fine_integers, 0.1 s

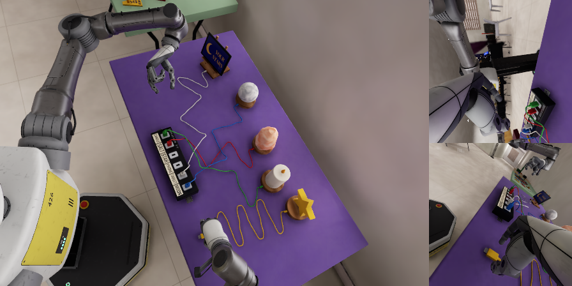R 549 -9 42, 0 0 -100, -27 96 0, 26, tips 14 21 134, 16 80 135, 6 47 80, -11 44 72. L 370 500 203, 32 -79 -52, 92 39 -3, 26, tips 14 -21 134, 16 -80 135, 6 -47 80, -11 -43 71. Camera 459 -104 1030, 11 42 -90, 99 0 12
54872,-901,4156,4278,-31119,52,2608,1377,2138,13421,1636,7991,13506,623,4742,8033,-1060,4362,7152,36979,50014,20310,12001,18505,-7094,2590,1381,-2139,13374,1610,-8030,13535,630,-4670,7981,-1106,-4344,7127

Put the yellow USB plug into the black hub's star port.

54895,-896,3986,4276,-31115,40,2517,1420,2299,13420,1621,7890,13503,616,4752,8035,-1062,4362,7143,36970,50016,20311,12000,18506,-7092,2561,1346,-2150,13371,1569,-7938,13542,619,-4694,8019,-1104,-4344,7137
